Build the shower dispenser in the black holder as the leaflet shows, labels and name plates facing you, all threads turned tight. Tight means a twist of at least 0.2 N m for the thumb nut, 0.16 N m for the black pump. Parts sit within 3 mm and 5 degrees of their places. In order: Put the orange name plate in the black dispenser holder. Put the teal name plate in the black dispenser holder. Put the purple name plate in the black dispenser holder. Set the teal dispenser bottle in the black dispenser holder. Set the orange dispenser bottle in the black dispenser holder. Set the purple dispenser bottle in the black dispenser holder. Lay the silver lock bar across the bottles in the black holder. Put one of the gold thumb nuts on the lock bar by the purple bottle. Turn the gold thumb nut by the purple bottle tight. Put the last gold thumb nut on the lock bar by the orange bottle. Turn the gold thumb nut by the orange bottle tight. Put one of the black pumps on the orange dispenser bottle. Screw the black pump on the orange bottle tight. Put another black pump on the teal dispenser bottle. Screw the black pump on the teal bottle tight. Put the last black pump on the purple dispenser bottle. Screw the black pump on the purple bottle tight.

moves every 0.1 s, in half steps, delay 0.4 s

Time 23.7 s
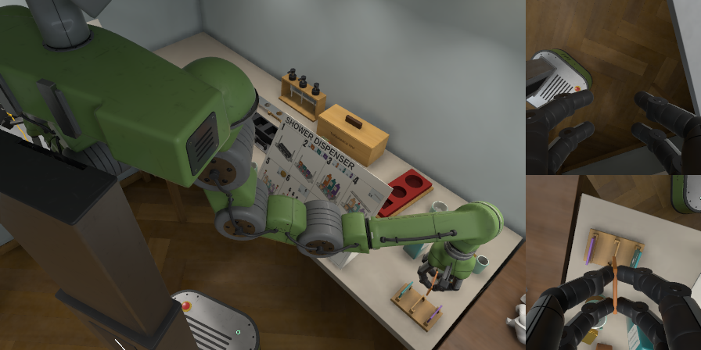C548 R603711353501600500412501547000t518496646i518509646m482508646r482495645e527663358 L337700456500600500472500596040t518528647i518472647m482472647r482527647e388664406

R426482582499446502500
R425494584499450502500
R426500585501452503500
R428500586501452503500e448504519
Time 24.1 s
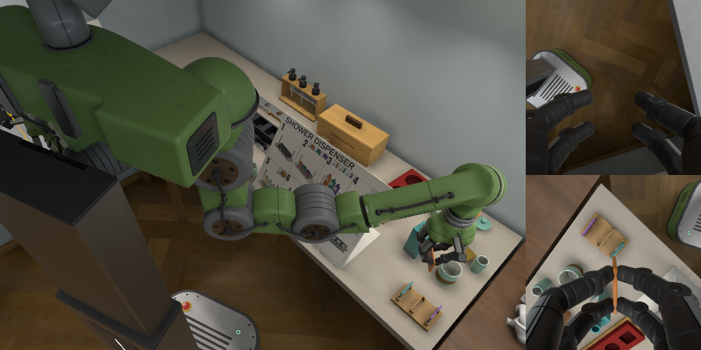C548 R596692361501600500400501506000t518496646i518509646m482508646r482495645e522653361 L337700456500600500472500596040t518528647i518472647m482472647r482527647e389664406

R430500587501452503500e456510516
R432500588501452503500e463510516
R434500591501452503500
R438500593501452503500
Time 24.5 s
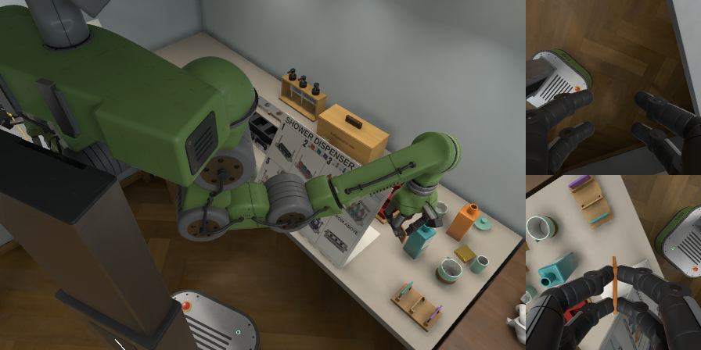C548 R581690379501600500405501469000t518496646i518509646m482508646r482495645e508652366 L336700456500600500472500596040t518528647i518472647m482472647r482527647e389664406

R439500594502454501500
R439500594502454501500e487506523 Le500498500
R435500590500452500500e488506521
R431500585500452500500e486500520
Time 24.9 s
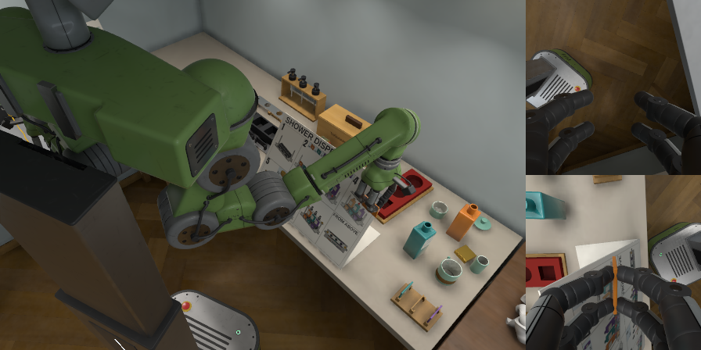C548 R566690398501600500421500438000t518496646i518509646m482508646r482495645e500654370 L336700456500600500472500596040t518528647i518472647m482472647r482527647e388664406

R424500581502452501500e485498519
R420500576502454501500t500528481i500458469r500537472e483498518
R414500571502454501500e482498515
R411498564501454503500e480498514
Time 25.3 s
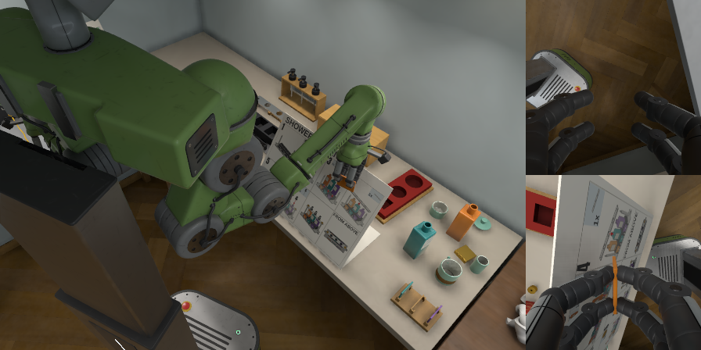C548 R553690418501600499447500415000t518496646i518509646m482508646r482495645e496654374 L336700456500600500472500596040t518528647i518472647m482472647r482527647e388664406

R407498558501452503500
R403500553502452501500
R400500547502454501500e478506510
R397500540501454503500e478506510
